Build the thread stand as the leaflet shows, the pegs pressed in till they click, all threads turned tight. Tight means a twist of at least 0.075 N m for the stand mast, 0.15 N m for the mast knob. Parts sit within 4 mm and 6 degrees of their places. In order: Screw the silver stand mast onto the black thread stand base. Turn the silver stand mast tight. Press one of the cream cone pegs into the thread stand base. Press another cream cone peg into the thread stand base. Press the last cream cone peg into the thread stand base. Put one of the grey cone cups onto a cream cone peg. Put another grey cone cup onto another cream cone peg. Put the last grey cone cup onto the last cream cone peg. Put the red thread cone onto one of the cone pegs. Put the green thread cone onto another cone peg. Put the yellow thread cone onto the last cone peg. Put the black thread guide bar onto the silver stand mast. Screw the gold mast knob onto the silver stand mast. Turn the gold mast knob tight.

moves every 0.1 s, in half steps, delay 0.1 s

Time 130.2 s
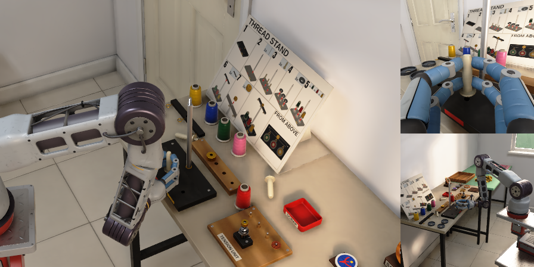C542 R484821583544494590590499456009t518488645i518513646m482512646r482487645e472732528

R502514507
R499514502
R500512500
R500510500
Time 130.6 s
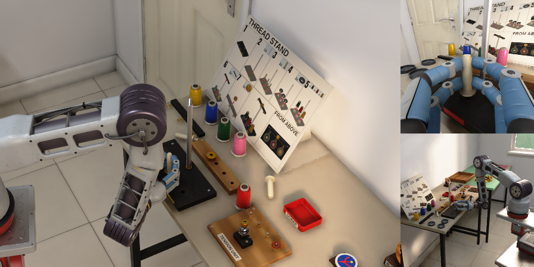C542 R484824584544494590590499456009t518488645i518513646m482512646r482488645e473735529

R500508500
hold
hold
R500514500t500531481i500456467m500457469r500542470
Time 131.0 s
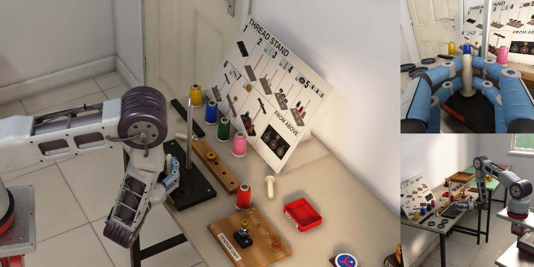C542 R484825584544494590590499456009t518488645i518513646m482512646r482487645e473736529

R500524500t500533478i500453463m500454465r500545466
R499524502r500545465
R499524502t500534477m500454464r500546464
hold
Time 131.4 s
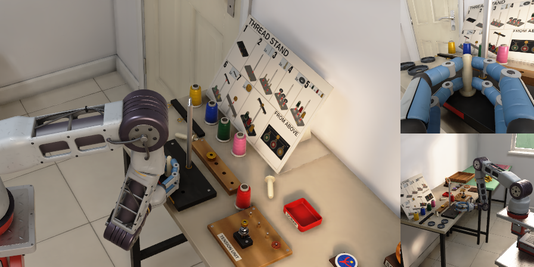C542 R484827584544493590590499456008t518488645i518513646m482512645r482488645e474738529

hold
R500510500
R500504500
R499502502
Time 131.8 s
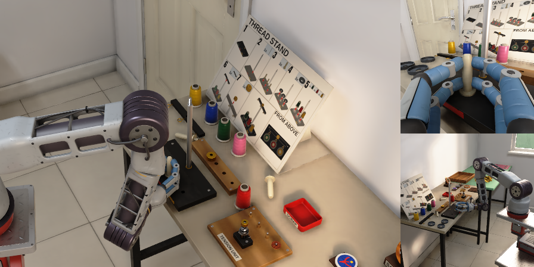C542 R484827584544494590590499456008t519488645i518513646m482512645r482488645e474738529

R499500502
R500498500
hold
hold
R500500500t500518491i500472486m500473486r500527486
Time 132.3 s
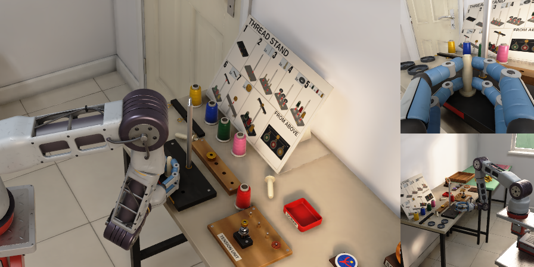C542 R484827584544494590590499456009t518488645i518513646m482512646r482487645e473737529

R500502500t501500500i500499500m500499500r500501500
Rt500499500i500500501m500500501r500500501
R498500499t500501500i500499500m500499500r500501500
R492492487t500501499i500499499m500499499r500501499
R485480471496500499500t500501499i500499499m500499499r500501499
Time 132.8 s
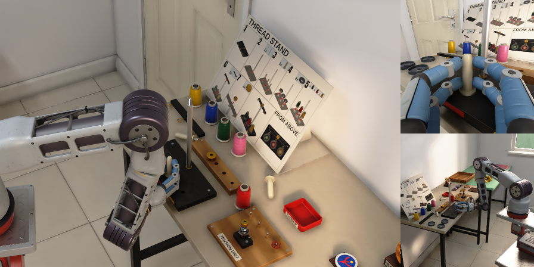C542 R483826583544494590590499456012t519487646i518515647m482515647r482485646e473737527

R480466466482500490500t500496500i500503499m500502499r500497499
R480458472465498479500t500491501i500509500m500509500r500491500
R485452495443490468500t500490501i500510500m500511501r500490501
R491448520427484460500t500493501r500492501
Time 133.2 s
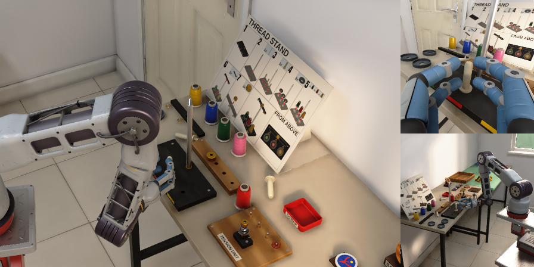C542 R479818578542511590589475462025t519479646i518521646m482520646r482480646e466718521

R494452542421476460500
R497462558417468465500t500498500i500502500
R502472575418460474500
R506480587419458485500t500499500
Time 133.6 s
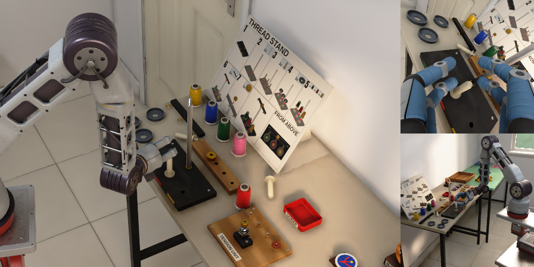C542 R478811590530553580581442509033t519475646i518525646m482524647r482476646e441686536

R512488580429464492500
R516494565446474498500
R518500551457482502500
R517502544465488503500
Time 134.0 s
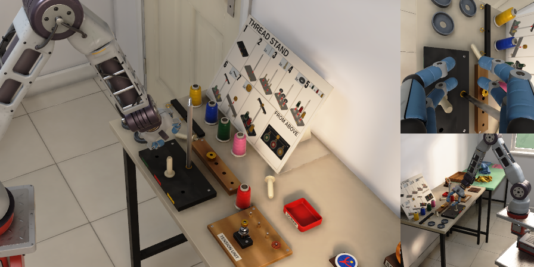C542 R481811604516582555573452550034t519475646i518525646m482524647r482476646e427678549

R516504539470492502500
R515506537473492504500
R515506537473492504500
R515506537474494502500
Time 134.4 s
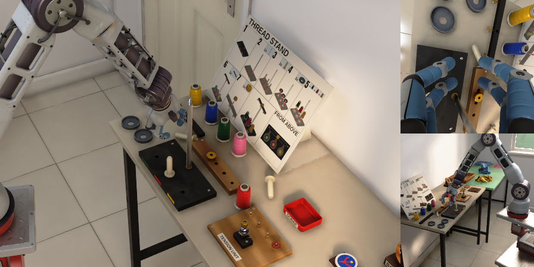C542 R484812612512592538569465563034t519475646i518525646m482525647r482476646e426680557

R514508539472496501500
R518512546466496501500
R522516552460496501500
R525514551460496499500
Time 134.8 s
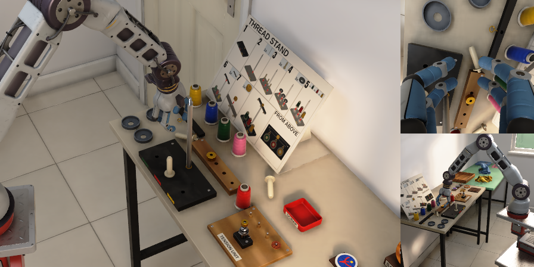C542 R487814620510598518567480571034t519475646i518525646m482524647r482476646e427685565

R521512543465496498500
R515510531475498498500
R509506518486500497500
R504502508494500498500
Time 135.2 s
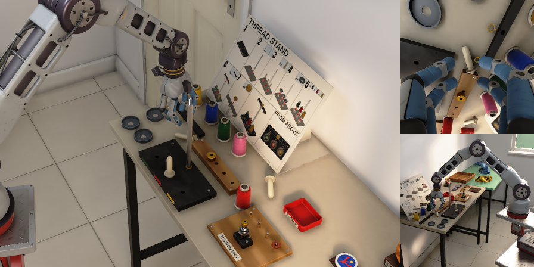C542 R492816628511599495566496575034t519475646i518525646m482525647r482476646e430696579

R501502504
hold
hold
R501516498
R503532499499500502500
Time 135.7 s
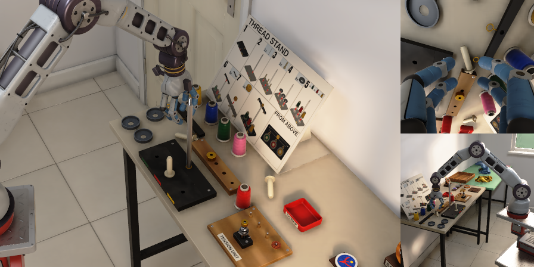C542 R492816628512599495565496576034t519475646i518525646m482525647r482476646e431697580

R505544498
R507548498
R507548498
R505546498
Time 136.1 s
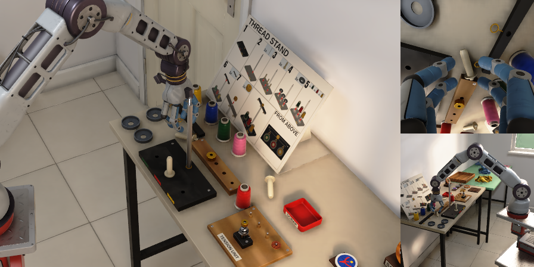C542 R493826628510599494566498576034t519475646i518525646m482525647r482476646e434703583

R505540498
R505536498t500501500i500499500m500498500r500501500
R503524499t500505500i500495500m500494500r500505500
R501514498t500508500i500492500m500491500r500508500
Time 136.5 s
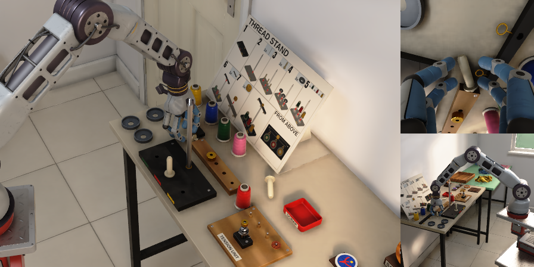C542 R494834627511599494566497576033t519476646i518525646m482524647r482476646e437708584

Rt500510500i500490500m500489500r500511500
Rt500510500i500489500m500495500r500510500
Rt500499500i500495500m500500499r500505500
Ri500495500r500504500
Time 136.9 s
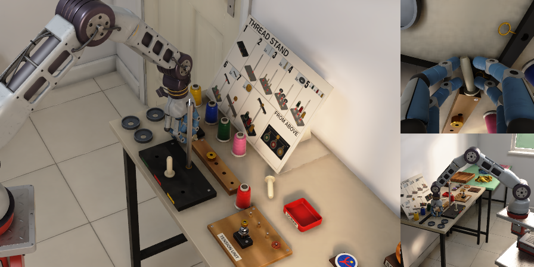C542 R494835627511599494565497576015t519484647i518515646m482518648r482486647e437708584

Rt500513495i500486494m500479492r500515494
Rt500526488i500471483m500464482r500529483
Rt500533482i500462473m500455472r500538472
Ri500462472m500457472
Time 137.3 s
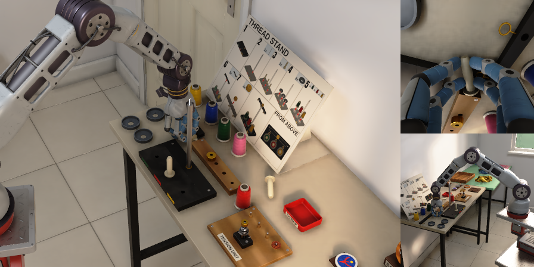C542 R494835628511599494565497576009t519486646i518511646m482515646r482490646e437708584

hold
R501496498m500458473r500537474
R498480499t499529484i500462473
R494458498503502499500
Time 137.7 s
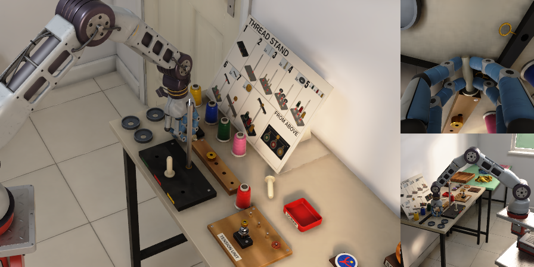C542 R494835627511599494565497576008t519486646i518511645m482515646r482491645e436707584

R486438487513508500500
R474432470522514503500
R466436452534518505500
R463446443542522506500
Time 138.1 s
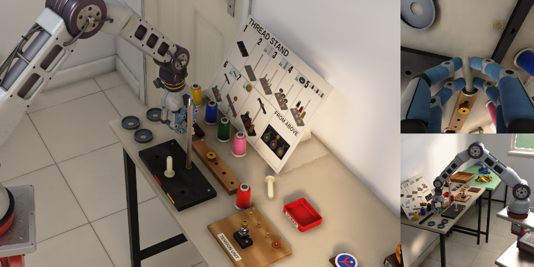C542 R491824625510599503569491571008t518486646i518511646m482515646r482491645e432697577

R468456440541524504500
R473468448535522504500
R478474454533520503500
R483478458531518502500
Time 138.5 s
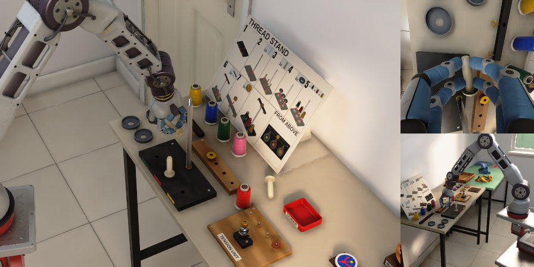C542 R483813612510594532581473552008t518486646i518511646m482515646r482491645e426680558

R485480459529518502500
R487482457531520502500
R491484452534522501500
R495486447539526503500
